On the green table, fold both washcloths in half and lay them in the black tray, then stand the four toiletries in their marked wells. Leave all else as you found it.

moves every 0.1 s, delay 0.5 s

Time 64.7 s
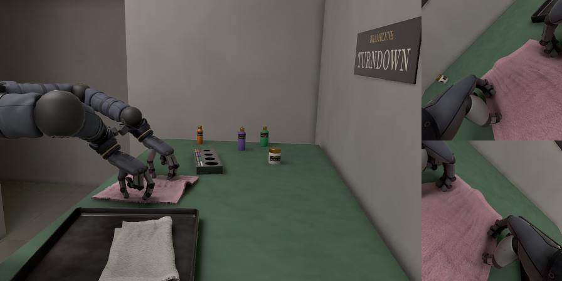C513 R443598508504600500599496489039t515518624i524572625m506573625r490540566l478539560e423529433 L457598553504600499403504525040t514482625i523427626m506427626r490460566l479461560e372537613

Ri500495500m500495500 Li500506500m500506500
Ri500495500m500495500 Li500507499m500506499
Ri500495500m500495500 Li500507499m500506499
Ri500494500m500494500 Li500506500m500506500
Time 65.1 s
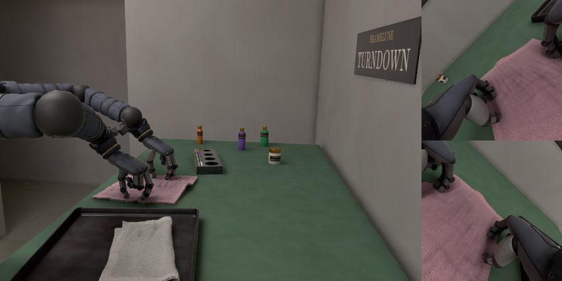C513 R443598508504600500599496489034t515518624i524566625m506568625r490540566l478539560e423529433 L457598553504600499403504525033t515482625i523434626m506435626r490460566l479461560e372537613

Ri500494500m500494500 Li500504500m500505500
Ri499494500m500494500 Li500505500m500505500
Ri499494500m500494500 Li500505500m500506500
Ri500493499m500493499 Li500505499
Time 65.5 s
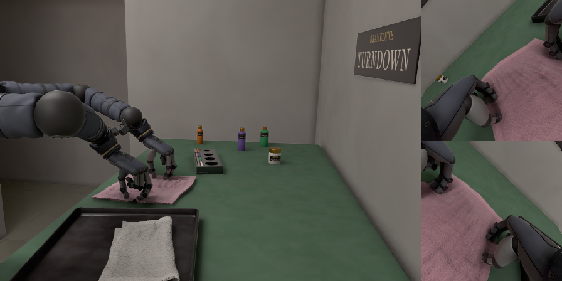C513 R444598508504600500599496489029t515517625i524561626m506562626r490540566l478539560e423529433 L457597553504600499403504525026t515483625i524441626m506442626r490460566l479461560e372537613

Ri500494498m500493499 Lt501489499i499503499m500503499
Rt500506500i500498499m500498499 Lt501479497i498505498m499506496r500500497l500500498
Rt501515498i498496499m499495498r500500499l500500499 Lt502471493i498507497m499509494l500500497
Rt502524496i498495498m499492496r500500497l501500497 Lt502474493i498508497m499510495r500500497
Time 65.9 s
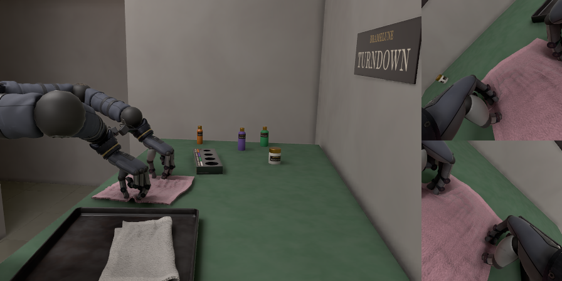C513 R444598508504600500599496489023t515517625i524554626m506556626r490540566l478539560e423529433 L457597553504600499403504525020t515483625i524448626m506448626r490460566l479461560e372537613

Rt502528493i498493496m499489494 Lr500500497l501500497
Rr500500497l501501497 Lt502477493r500500497
Rt502522494m499491496r500500497l501500498 Lr500500497l501500498
Ri496494497l500500498 Lt501478493r500500497l500500498
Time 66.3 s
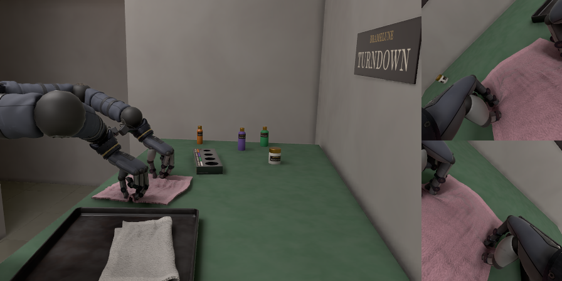C513 R444598507504600500599496489015t515517625i523545624m506550626r490540566l478539560e423529433 L457598553504600499403504525007t515476625i522455624m506453625r490460566l479461559e372537613

Rr500500497l500500498 Lt501478493l500500498
Ri496493497l500500498 Lr500499497l500500498
Rt502521493r500500497l500501498 Lt501478493l500499498
Ri498491496l500501498
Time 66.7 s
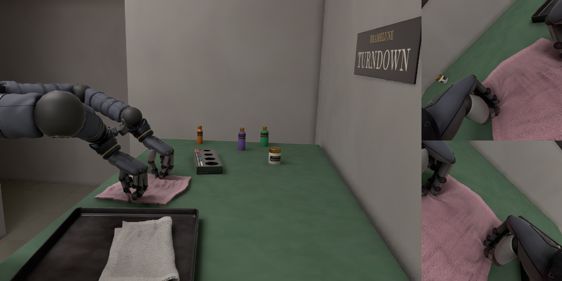C513 R443598508504600500599496489001t515528624i524544623m505546624r490540563l479539557e423529433 L457598553505600499403505525000t516471624i523455624m504456624r490460561l479461556e372537613

Rr499501498l500501498 Lr499499499l500499499
Ll500499499
Rt502522493i496493497l500501499 Lr499499499
Ri496494497r500501499 Lr500499499l500499499
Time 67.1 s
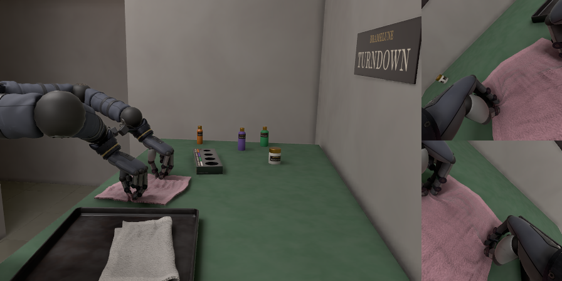C513 R443598508504600500599496489001t514529624i522545624m507545625r491540560l479540554e423529433 L457598553505600499403505525000t516470624i524455624m504456624r490460558l479461553e372537613

Lr500498499
Ri497493497r500502499
R501501499500501500500t503523493 L500502501500501500500
R501499499500504500500 L500500501
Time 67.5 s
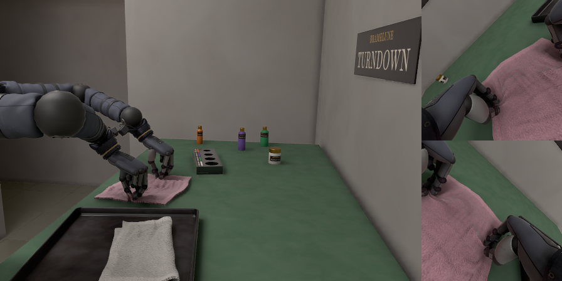C513 R443598508504600500599496489000t515529624i524544623m507545625r490541557l478541552e423529433 L457598553505600499403505525000t516470624i524455624m504456624r490459557l478459551e372537613

R501493499500507500500i499492496 L501494500500501500500
R500485499500510500500 L501486500500502500500
R500474500500510500500 L500474501
R499464499500507500500 L499464502500501500500i496509496
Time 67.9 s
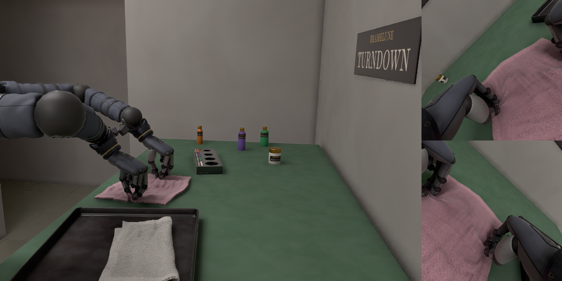C513 R444598508504600500599496489001t514529624i522544623m507545625r490542556l478542551e423529433 L457598553505600499403505525000t516470624i524455624m504456624r490457556l478458550e372537613

R498457498500504500500 L500456502
R499452497 L501452502e497477501
R500451498 L501451502e499477499
R499453498 L500453502e498479499
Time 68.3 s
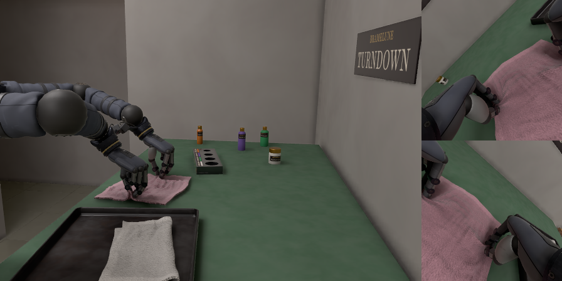C513 R444595507504600500598496479001t514530624i521546624m507545625r490543556l478542551e423528434 L457595553504600499404505527000t517470624i524454624m504456624r490457556l478458550e372536614

R499461498 L500461502
R499473499e493477499 L500472501
R500484499e493478501 L501484500
L501494500
